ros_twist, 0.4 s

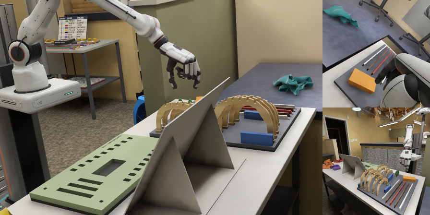R 707 333 124, -1 0 -100, 91 43 -1, 43, tips 21 22 176, 22 111 178, 9 62 106, -14 57 94, -31 56 85. Base. Camera 1762 -983 575, -64 70 -31, 76 65 -10

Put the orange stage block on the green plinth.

twist: {linear: {x: 0.103, y: 0.111, z: -0.087}, angular: {x: 0.00, y: -0.01, z: 0.19}}
gripper: {position: 0.043}
thumb: {thumb_x: 0.000, thumb_y: 0.000, thumb_z: 0.000}
index: {index_x: 0.000, index_y: 0.000, index_z: 0.000}
middle: {middle_x: 0.000, middle_y: 0.000, middle_z: 0.000}
ring: {ring_x: 0.000, ring_y: 0.000, ring_z: 0.000}
little: {little_x: 0.000, little_y: 0.000, little_z: 0.000}
cmd_vel: {linear: {x: 0.000, y: 0.000}, angular: {z: 0.000}}
